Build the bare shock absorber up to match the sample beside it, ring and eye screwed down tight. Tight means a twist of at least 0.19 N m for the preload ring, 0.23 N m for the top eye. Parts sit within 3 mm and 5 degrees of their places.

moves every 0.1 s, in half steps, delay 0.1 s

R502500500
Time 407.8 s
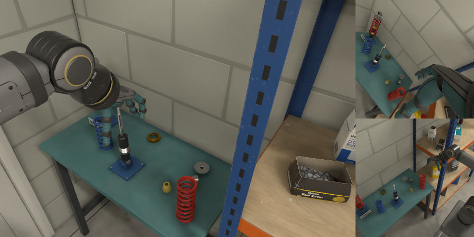C538 R470587352500600500549500587081t513490603i518589604m503590605e416553265

B502502499
B507509498
B514519495
B522529493
B529536491
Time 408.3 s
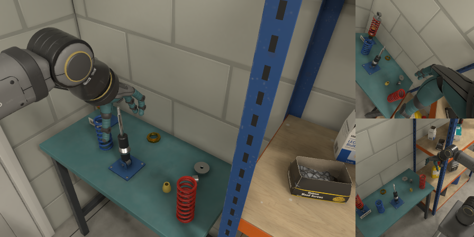C538 R468587359500600500550500586081t513490603i518589604m503590605e413553272

B534543489
B538549487
B542554486
B544556486
B544556486
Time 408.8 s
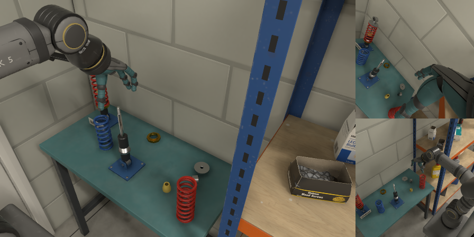C538 R461587386500600500554500584081t513490603i518589604m503590605e401553302

B543554486
B541552486
B537547487
B532541489
B527534492
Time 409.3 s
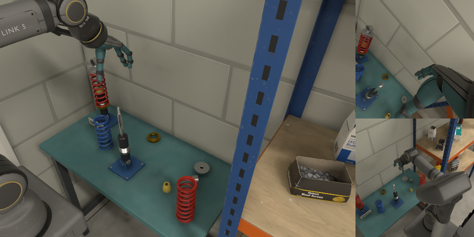C538 R454587414500600500558500582081t513490603i518589604m503590605e391553332

B520526494
B512516496
hold
hold
hold
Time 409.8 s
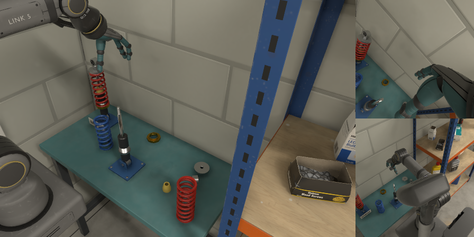C538 R453587421500600500559500581081t513490603i518589604m503590605e388553341

hold
hold
hold
R504500503
R508502512t500505501i500495501m500495500
R515504527502500502500
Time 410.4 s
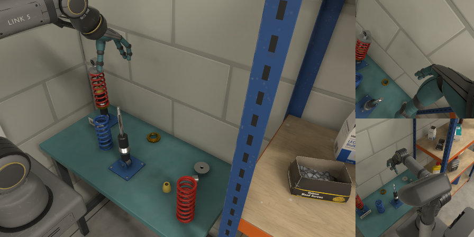C538 R453587422500600500559500581081t513491604i518588605m503589605e389553341

R527512556505500505500i500495501m500495500
R541522580507500507500t500502500m500499500
R549538600510500510500t500510501i500494501m500497500
R554556605512500512500t500502500i500498500
R551574603514500515500t500508501i500496500m500497500
